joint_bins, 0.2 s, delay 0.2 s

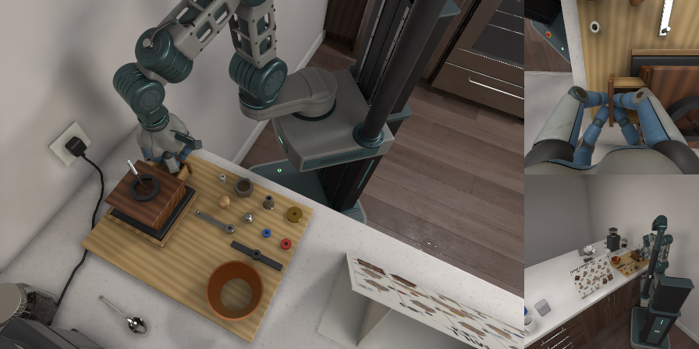R joints -5 -27 -1 120 5 63 23, 477 149 984, -3 -6 -100, 100 7 -3, 12, tips 0 -17 156, 14 0 156, 0 14 156, -17 0 156. Torso joints 581. Base. Camera 377 648 1699, -13 -49 -87, -97 24 1

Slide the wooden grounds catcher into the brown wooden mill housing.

128 128 128 128 128 128 128 29 128 122 129 132 130 129 130 133 129 120 129 131 128 128 128 128
